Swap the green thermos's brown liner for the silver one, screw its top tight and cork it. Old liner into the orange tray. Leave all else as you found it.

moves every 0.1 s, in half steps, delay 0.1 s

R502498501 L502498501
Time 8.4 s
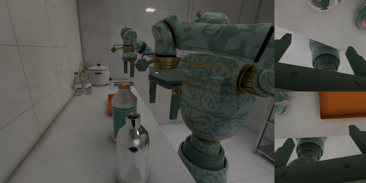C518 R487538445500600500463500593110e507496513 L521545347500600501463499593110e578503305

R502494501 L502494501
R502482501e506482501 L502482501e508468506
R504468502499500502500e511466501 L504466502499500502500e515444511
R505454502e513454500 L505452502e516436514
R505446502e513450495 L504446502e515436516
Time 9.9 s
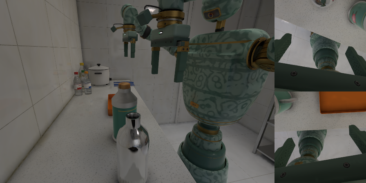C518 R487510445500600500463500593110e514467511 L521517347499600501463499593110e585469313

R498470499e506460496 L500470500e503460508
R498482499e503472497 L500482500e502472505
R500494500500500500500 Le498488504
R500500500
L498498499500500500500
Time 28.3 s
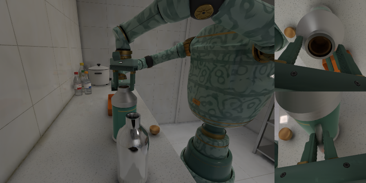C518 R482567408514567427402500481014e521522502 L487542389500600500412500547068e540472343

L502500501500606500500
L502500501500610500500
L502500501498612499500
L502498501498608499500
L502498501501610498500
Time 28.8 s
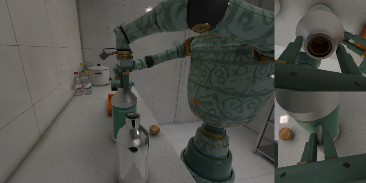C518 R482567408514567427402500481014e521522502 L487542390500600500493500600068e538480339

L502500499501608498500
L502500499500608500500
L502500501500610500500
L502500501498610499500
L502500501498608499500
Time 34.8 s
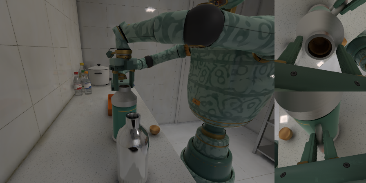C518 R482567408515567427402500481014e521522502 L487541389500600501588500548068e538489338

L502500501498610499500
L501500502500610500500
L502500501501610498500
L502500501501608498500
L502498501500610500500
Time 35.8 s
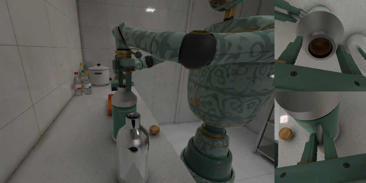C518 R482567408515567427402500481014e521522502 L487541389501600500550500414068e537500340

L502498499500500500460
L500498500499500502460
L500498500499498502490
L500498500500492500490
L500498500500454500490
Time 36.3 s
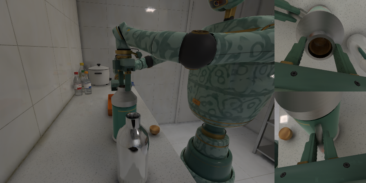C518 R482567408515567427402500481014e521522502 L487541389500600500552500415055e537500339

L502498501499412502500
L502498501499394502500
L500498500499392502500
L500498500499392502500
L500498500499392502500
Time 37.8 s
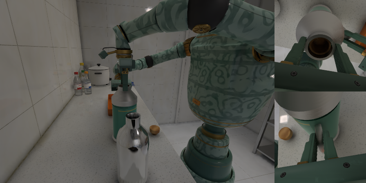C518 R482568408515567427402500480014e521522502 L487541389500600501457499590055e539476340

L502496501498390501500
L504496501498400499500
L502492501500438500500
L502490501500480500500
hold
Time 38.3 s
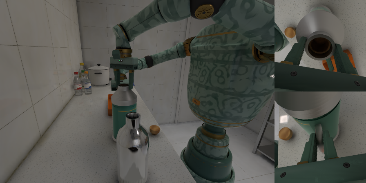C518 R482567408515567427402500481014e521522502 L487540389500600500409500541055e540470343

L502496501500500500500
hold
hold
L502470499
L505440497
L518420488e518464480
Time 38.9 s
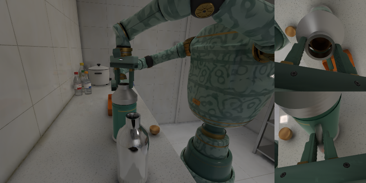C518 R482567408515567427402500480014e521522502 L487535389500600500409500541055e541467343

L535418478e527458462
L556434461
L575460451
L585482446
L587498444
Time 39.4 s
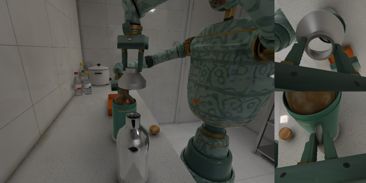C518 R482567408515567427402500481014e521522502 L500519380499600500409499542055e552455326

L585518446
L577538450
L560562460
L542582474
L524596486
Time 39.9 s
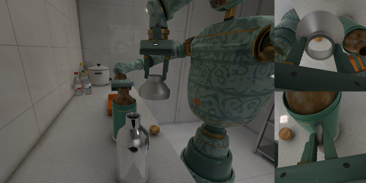C518 R482567408514567427402500481014e521522502 L519530367500600500409500541055e560459310

L512600495
L504600499
L502600501
L502600501
L502600501
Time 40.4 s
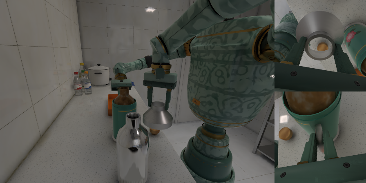C518 R482567408515567427402500481014e521522502 L521558366501600500409501541055e553474310

L504602501
L502598501
L502582501
L502566501
L502542501
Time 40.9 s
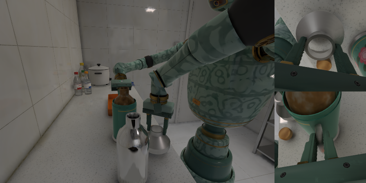C518 R482567408515567427402500481014e521522502 L522583366501600500409501541055e548490312

R502496501500500500540 L502524501499502502525
L500510500
R502498501
hold
hold
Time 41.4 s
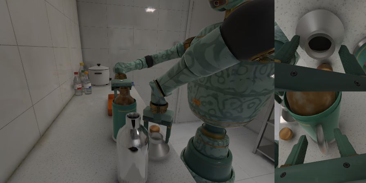C518 R482567408515567427402500481054e521522502 L522588366500600500409500542080e548493313

hold
hold
R496482522510500503500 L500466500
R494460540521500506516 L500432500
R495438534529500508500 L502410501
R500426516533500507500 L502402501
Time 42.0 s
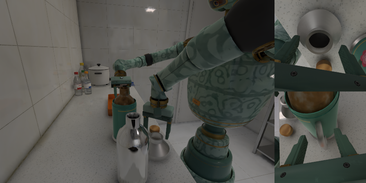C518 R481561414513575435402500481070e519513504 L521579366499600500409500542080e550484311

R501418502535500507500 L501400498
R502416492535500507500 L499400498501498498500
R505420483538500506500 L494398492
R507432473538500506500 L486402482500500500490
R511450457535500507500 L475414462
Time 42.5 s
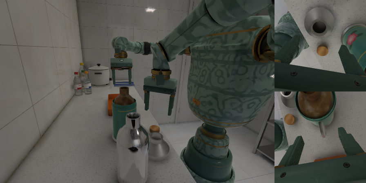C518 R481540412508592462402500481070e513492493 L521551365499600500409499541080e557467308

R513468443535500507500 L463430445
R514486431535500507500 L452452432
R515498425533498507500 L444474421499500498500
R515504434527498507500 L443492417
R513504452521500506500 L444500421
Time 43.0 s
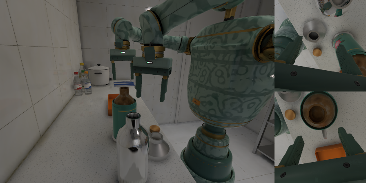C518 R484535395502600493402501480070e512480463 L508538348500600500409500542070e562467303

R509502475 L455502434
L466502450
R499498502499500502500 L480502474
L494500492
hold
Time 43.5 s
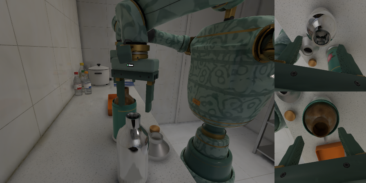C518 R485535390500600500402500481070e514479457 L499538335500600500409500542070e562470301

hold
R501520498 L500520500
R499542496 L500540500
R499546496 L500544500
R499540498 L500538500
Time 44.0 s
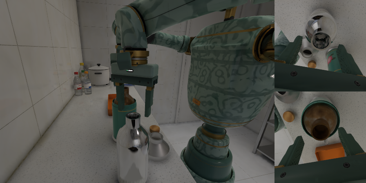C518 R485541390500600500402500481070e513483456 L498544334500600500409500542070e561474301

R502528501 L502526501
R502518501 L502514501
L502506501
hold
hold
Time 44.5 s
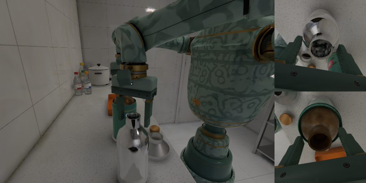C518 R485547389500600500402500481070e513486456 L498549334500600500409500542070e560476301

R501498502500500500460 L500498500500500500460
R501498502500500500460 L500498500500500500460
R500500500500500500460 L500498500500500500460
R500500500500500500490 L502498501500500500490
R502494501500500500490 L502494501500500500490
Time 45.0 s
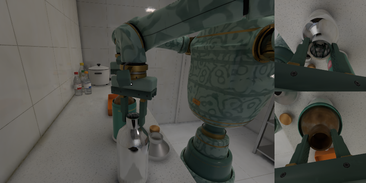C518 R485547390500600500402500481042e513486456 L498549334500600500409500542041e560476301

R502470501500500500490 L502468501500500500490
R502440501 L499434502
R504414501 L501406502
R504398501 L501392502
R502394501 L499386502
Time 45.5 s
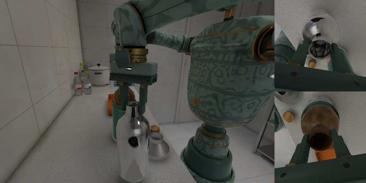C518 R485533390500600500402500481042e515476455 L499534334501600500409500542041e562467302

R500394500 L498386501
R502394501 L500386500
R502398501 L500390500
R502410501 L499402502
R502428501 L499420502
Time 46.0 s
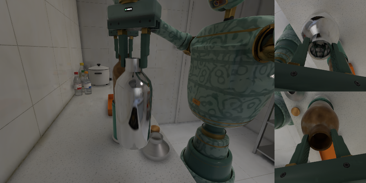C518 R485505390500600500402500481042e521461451 L498505334501600500409500542041e565454308

R500460500 L499454502
R500484500500500500500 L500482500
hold
L502498501
R502498501
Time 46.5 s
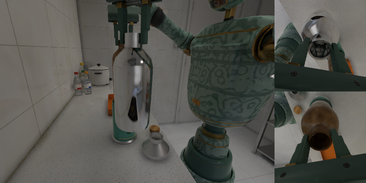C518 R485498389500600500402500481042e523458449 L498497334500600500409500542041e566452310

hold
hold
hold
L503496503
L503496503
hold
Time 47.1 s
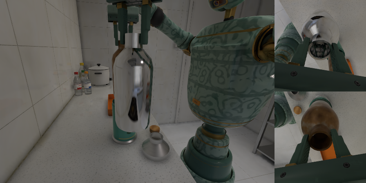C518 R485498389500600500402500481042e523458449 L498497334500600500409500542041e566452310

hold
R495498534 L499498520
R489496567 L493498542
R482494592 L490496555
R482496601 L492494556
R482496601 L493496550
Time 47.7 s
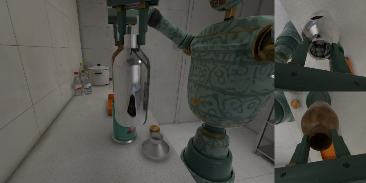C518 R482498404500600500402500481042e520457466 L496497343500600500409500542041e562451315

R482496599 L494498548
R482502599 L493498550e479504525
R480506600 L491496551e477510525
R480512600 L491496551e478508529
R482518599 L491496549
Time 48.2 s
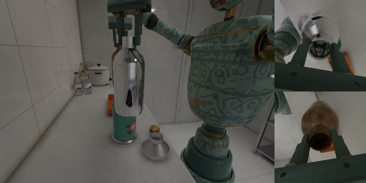C518 R476499431500600500402500481042e521458489 L494497357500600500409500542041e556451323

R483524597 L493498550
R481528594 L493498550
R482532592 L493496550
R482534592 L491496549e483508535
R482534592 L493496552e480512536
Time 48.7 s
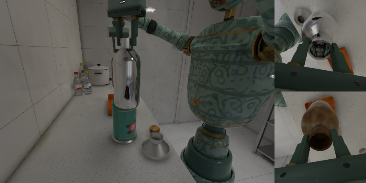C518 R471508458500600500402500481042e525464507 L491497370500600500409500542041e551452333

R482534591 L493498550e482512537
R484534591 L492498546e486510536
R483534589499500502500 L494498540499498502500e487508534
R486540577 L497500536
R489546559 L496500532
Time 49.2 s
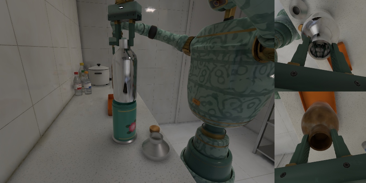C518 R466519482500600499402500480042e529471519 L489497383500600500409500541041e547455343

R495550536 L496500530
R498544514 L497500526
R501524502 L500500516
R502504499
hold
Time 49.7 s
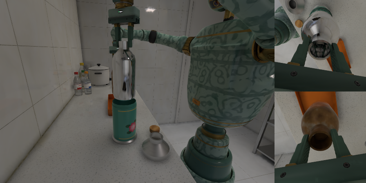C518 R465530489500600500402500480042e530476521 L487498390500600499409500541041e546456348

L502496499
R502496501
hold
hold
L501496498
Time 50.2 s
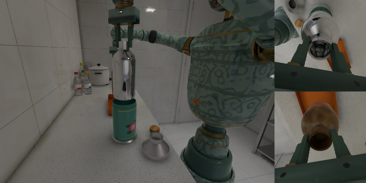C518 R465530489500600500402500480042e530476521 L487498389500600500409500541041e546456348

hold
hold
hold
R502508499 L504518501
R502520499 L506540502
R502526501 L504554501
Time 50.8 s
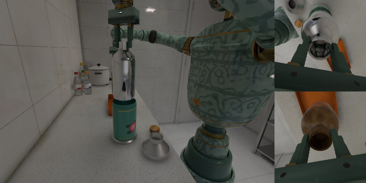C518 R465531489500600500402500480042e530477522 L487501390499600500409499541041e545457347

R502524501 L502560501
R502524501 L504568501
R502524499 L504574499
R502524499 L504578499
R502524501 L504580499
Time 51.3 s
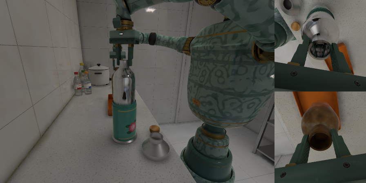C518 R465539489500600500402500481042e529481522 L487520390499600499409499541041e542466342

R502524501 L504580499
R502524499 L504578499501502498500
R502522499 L502566501
R502522501 L502552501
R502520501 L504534499
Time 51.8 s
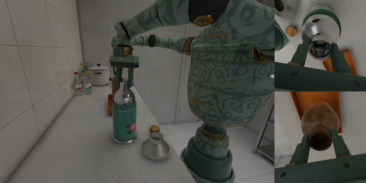C518 R465547489500600500402500480042e529484523 L487541390500600500409500542041e539477340

R502516501500500500528 L504522499500500500529
R502508499
hold
R502500501
R502494501 L500496500
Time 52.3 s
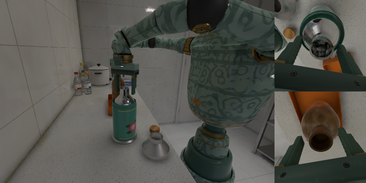C518 R465550489500600500402500480070e528485522 L488546389500600500409500542070e539478340

R502470501 L500472500
R502444501 L502446501
R502434501 L502436501
R502442501 L502444501
R502464501 L500466500
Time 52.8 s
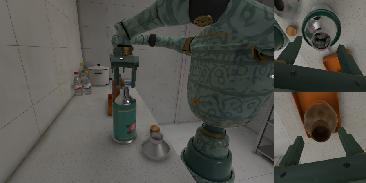C518 R465539489500600500402500481070e529480522 L488535390500600500409500542070e540472340

hold
hold
hold
R509502467490500497484 L527498482500500500510
R516504432481500495500e494506492 L555496463
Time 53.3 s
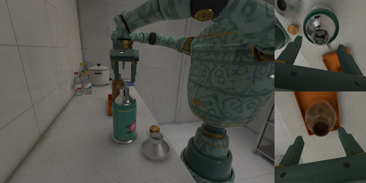C518 R465536489500600499402500481070e529480522 L488532389500600500409500542076e541471338

R521506411474500495500e490510491 L571496448
R524504401470500494500 L581498445
R524506399469500494500 L583504445
R525506397469500494500 L581516445
R525508397469500494500 L575536449
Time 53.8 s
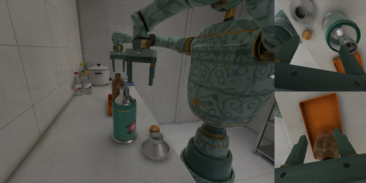C518 R471538463505596474402500480054e526484519 L508533376499600500409499542080e552466316

R525510397467500493500 L567556456
R522518402467500493500 L550574468
R522528407467500493500 L534588480
R520534416469500494500 L518594488500500500500
R515540425469500494500 L510596494
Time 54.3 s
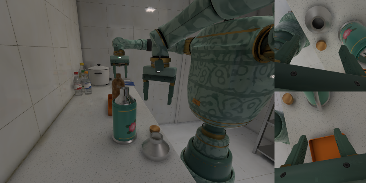C518 R477544437511585448402500480054e522495515 L521552366500600500409500541080e555476307

R513546435470502494500 L504596499e486566498
R513550441472502495500 L502592501e487568503
R511548451476500496500 L502578501
R508540463480500497500 L502560501
R506522479 L502532501
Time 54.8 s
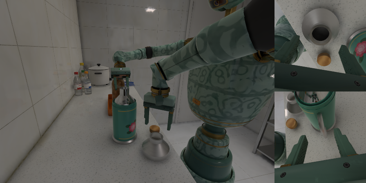C518 R480556420515569429402501480054e521509510 L522576366500600500409500541080e551492308

hold
R502500501
hold
R500500500
hold
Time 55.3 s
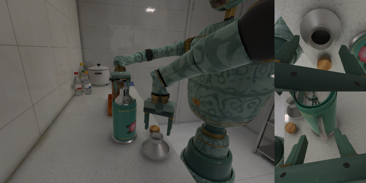C518 R480558419515567427402500480054e521510510 L522579366500600500409500541080e551493308

L498498499
hold
L500500500
hold
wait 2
R505514483
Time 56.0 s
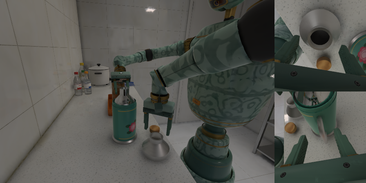C518 R480558419515567427402500480054e521510510 L522579366500600500409500541080e551493308

R507530465 L500504500
R507536458498500499500 L502526501
R506532462 L502546501
R507524475 L502542501
R504514485 L502526501
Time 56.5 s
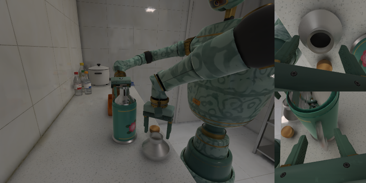C518 R482566410515567427402501480054e519515503 L522585366500600500409500541080e550498309

L502512501
hold
hold
R502500501499500502460 L502498501500500500460
R502500501499500502460 L500498500500500500460
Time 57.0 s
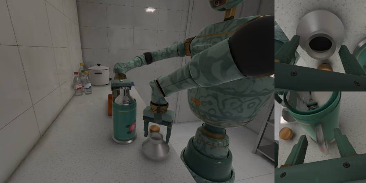C518 R482567409515567427402500480051e519515503 L522588366500600500409500541080e550499309

R500500500500500500464 L500500500500500500460
L500500500500500500490
L502496501500500500490
L502470501500500500490
L500442500
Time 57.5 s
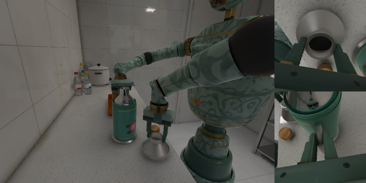C518 R482567409515566427402500480014e519515502 L522587366500600500409500541055e551497309

L498416499
L498402499
L500396500
L500396500
L500394500
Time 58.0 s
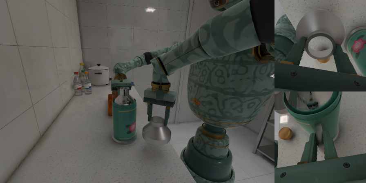C518 R482567409515566427402500480014e519515502 L522563366499600500409499541055e554480306

L500396500
L498398501
L495398503
L487400509
L473404518
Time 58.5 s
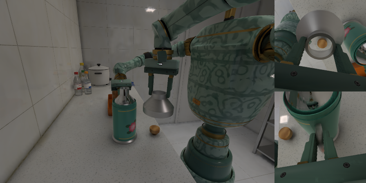C518 R482567409515566427402500480014e519515502 L521535367499600500409500542055e559463308

L452424533
L434446545
L422468552
L417488555
L417502557
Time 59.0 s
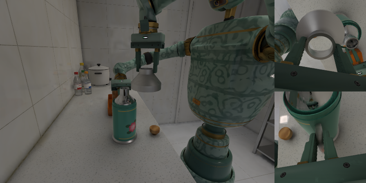C518 R482567409515566427402500480014e519515502 L505519377501600500409501542055e550459326

L420512553
L434528545
L455544531
L475556516
L488560505
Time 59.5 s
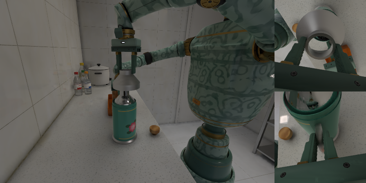C518 R482567409515566427402500480014e519515502 L488526389500600500409500542055e541468342

L496560501
L500552500
L502530501
R502498501
hold
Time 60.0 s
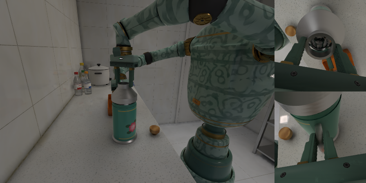C518 R482567409515566427402500480014e519515502 L487538390500600500409500542055e539474341

hold
L500504500
L500510500
L502512501
L502508499
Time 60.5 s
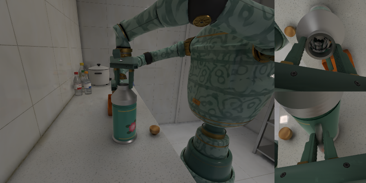C518 R482567409514567427402500480014e519515503 L487540390500600500409500542055e539475341

L502504499
hold
hold
L502502501501546498500
L502502501499592498500
